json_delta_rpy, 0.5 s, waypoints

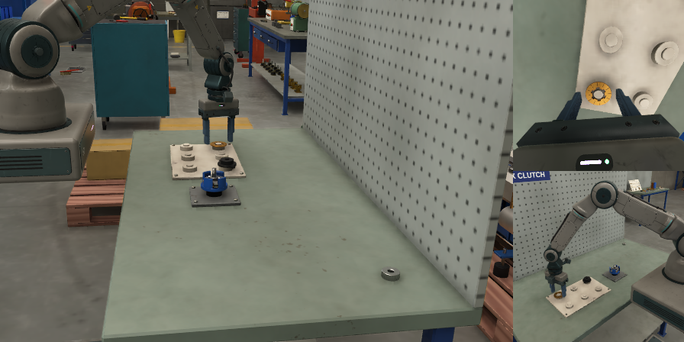R 510 366 40, 0 0 -100, -96 -27 0, 64. Base. Camera 316 -1242 498, 18 93 -33, 98 -18 2

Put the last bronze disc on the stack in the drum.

{"arm": {"position": {"x": -0.1, "y": 0.4, "z": -6.8}, "rotation": {"roll": 0.1, "pitch": -0.1, "yaw": 0.0}, "grip": 0.22}, "base": {"forward": 0.1, "left": 0.0, "turn_left": 0.0}}
